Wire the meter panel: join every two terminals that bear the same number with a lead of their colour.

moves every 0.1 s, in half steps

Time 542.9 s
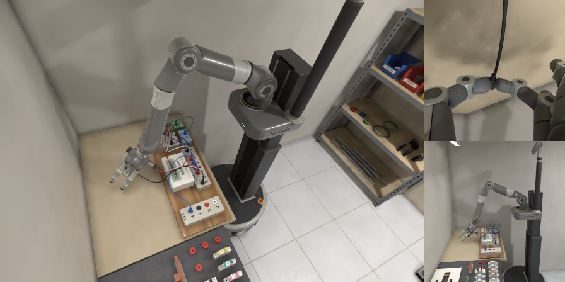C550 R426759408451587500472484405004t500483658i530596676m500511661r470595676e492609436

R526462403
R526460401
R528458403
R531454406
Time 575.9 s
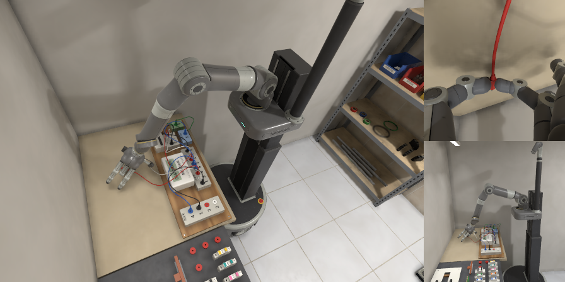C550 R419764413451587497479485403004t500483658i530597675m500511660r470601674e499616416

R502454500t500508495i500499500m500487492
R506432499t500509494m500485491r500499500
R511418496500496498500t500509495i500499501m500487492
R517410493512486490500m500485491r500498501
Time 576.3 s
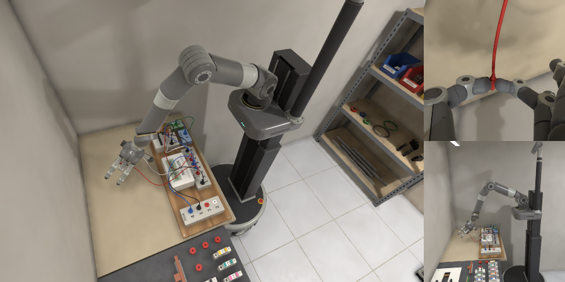C550 R420752412451587496480485403004t500483658i530596676m500511660r470600674e503604419

R524410490523476481500t500511493i500499500m500483489r500497501
R527414484530466476500t500513492m500480487
R531422485533458473500t500515491i500499500m500478485r500497501e521452532
R535430483531454471500t500516490m500476484r500498501
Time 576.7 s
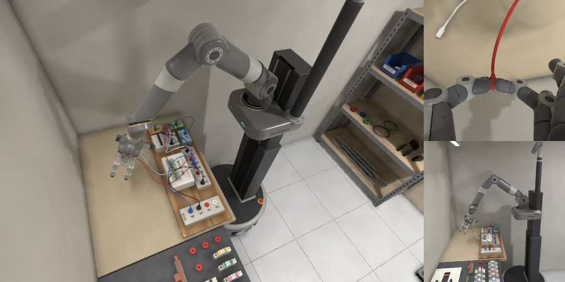C550 R427731410466594505505507400004t500483658i530595676m500510660r470596676e510589425

R540436480531452469500i500501500m500475483r500499500
R546442477529450468500t500517489
R552448476525448468500m500474482r500501500
R557452475523446469500t500518488m500473481
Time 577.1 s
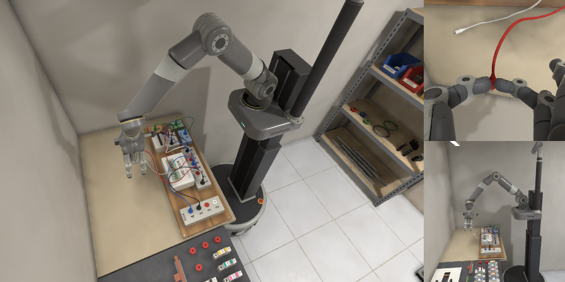C550 R438718405484597516545521413004t500483659i530596676m500510661r470596676e513584430

R559458473521446471500
R563462472519444471500
R566468470517444470500
R570472469514444474500
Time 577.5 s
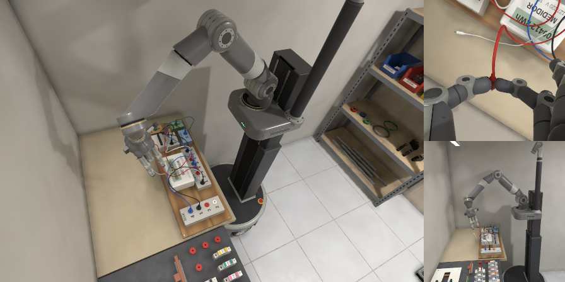C550 R450710400495597524577519440004t500483659i530596676m500510661r470596676e516581429

R572476467514444476500
R576482468514446476500
R580486466514448478500
R582490467513450482500i500499500m500473480r500499500
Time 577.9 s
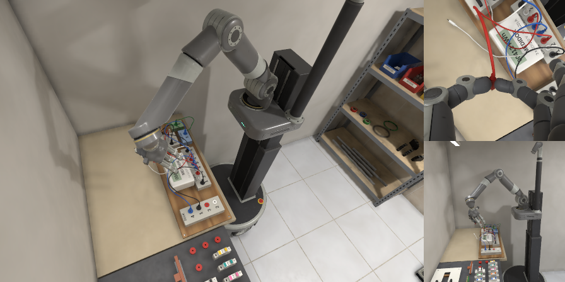C550 R467705393500594533598507479004t500483659i530596676m500510661r470596676e521579427

R582494467515450484500
R585502465516452486500
R587508463518454491500
R589514464519454495500
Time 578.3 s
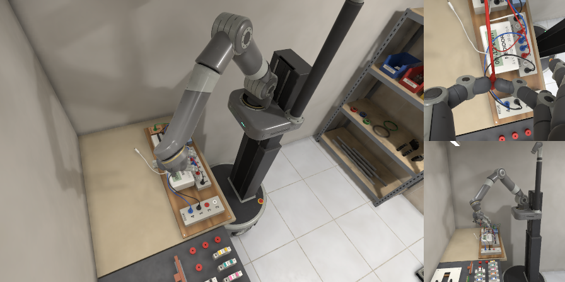C550 R485704386495590543598497518004t500483659i530595676m500510661r470595676e528578420

R589518464522456502500t500517488i500499501m500475482r500499501
R587528465525460508500t500515490i500498501m500479486r500498501
R585536465526460514500t500512493i500497501m500483490r500496501
R580546470529462521500t500510494m500487492r500497501
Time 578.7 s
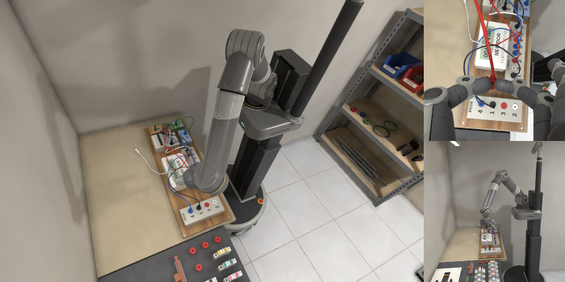C550 R506710377473579555585493552004t500483659i530593677m500510661r470593677e538583406

R575554474530466525500i500501500r500500499
R567564474530468529500m500485491r500502499
R558574477529470533500
R547584483525474532500t500512492m500482489r500502500
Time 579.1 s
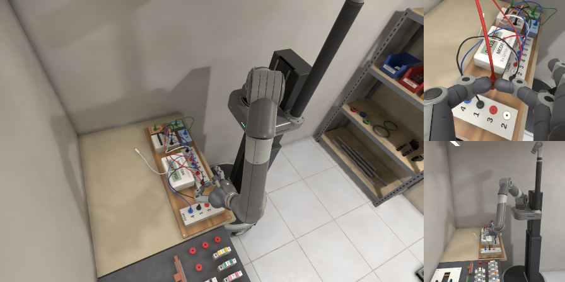C550 R521724371443556560571496571004t500483659i530594677m500510661r470593676e556602384

R538590488518478527500t500514491m500480487
R525588494510488516500t500516490i500501499m500478485
R515578496t500517488m500475482
R504560499t500519487m500473480
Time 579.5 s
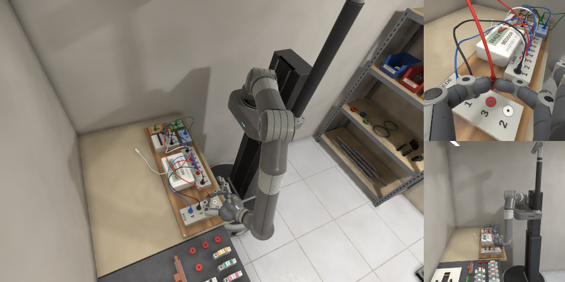C550 R527740369431542559564498577004t500483659i530594677m500510661r470595677e568626373

R500542500
R500522500
Rt500516489i500498501m500477484r500498500
Rt500512492i500495502m500482489r500496501
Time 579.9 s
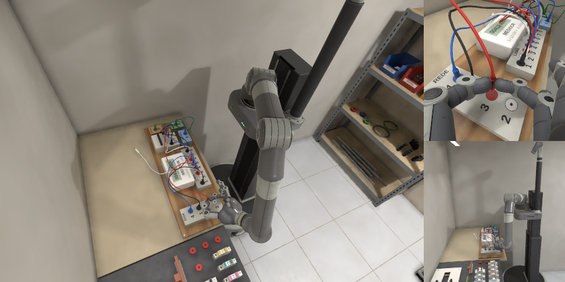C550 R527748369431542558564498577004t500483659i530595676m500510661r470594677e568631372

Rt500509494m500486492
Ri500499501r500500501
Ri500502499r500502500
hold
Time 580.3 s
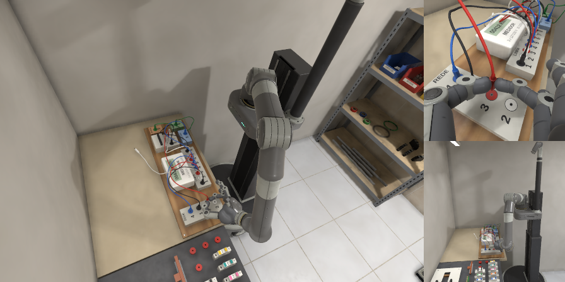C550 R527748369431543558564498577004t500483659i530592678m500510661r470592678e568630372

hold
hold
R504506499
R507512497i500501500r500501499
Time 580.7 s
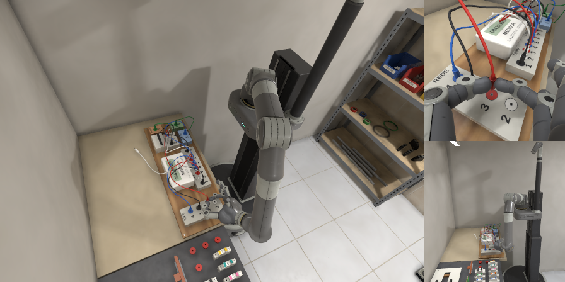C550 R527749369431543558564498577004t500483659i530593677m500510661r470593677e568631372

R505512497
R502508498
R500506500
R498506502
